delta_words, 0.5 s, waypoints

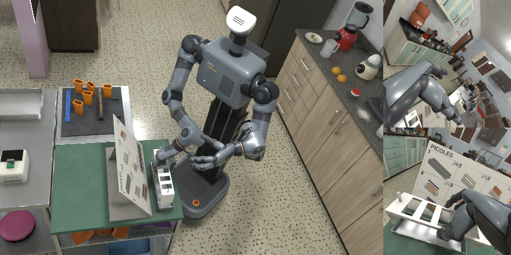R 90 1316 870, 3 97 -25, -100 0 -9, 34, tips 17 11 123, 26 78 125, 6 45 63, -14 43 56. L 194 988 762, -92 16 35, 33 -14 93, 96, tips 17 13 122, 29 -106 123, 6 -107 125, -18 -107 121. Base. Camera 2351, 13 75 65, 99 -17 0

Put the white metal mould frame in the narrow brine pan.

R right 1 down 19 away 1 tipaway 0 close 15t505525496i498476494m500500500r500500500 L right 1 away 1 tipaway 0 B500500500
